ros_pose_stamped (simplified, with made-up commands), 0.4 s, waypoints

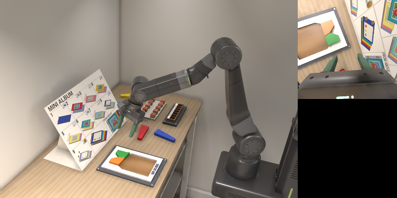R 584 164 89, 24 15 -96, 94 -30 18, 64. Base. Camera 111 1247 906, 28 -83 -48, -94 -35 5
pose: {position: {x: 0.5836, y: 0.1636, z: 0.0886}, orientation: {x: 0.793, y: 0.593, z: 0.142, w: 0.009}}
gripper: {position: 0.0637}
base: {forward: 0.0000, left: 0.0000, turn_left: 0.000}

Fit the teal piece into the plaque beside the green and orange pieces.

pose: {position: {x: 0.6287, y: 0.0206, z: 0.1022}, orientation: {x: 0.816, y: 0.548, z: 0.179, w: 0.033}}
base: {forward: 0.0000, left: 0.0001, turn_left: 0.000}
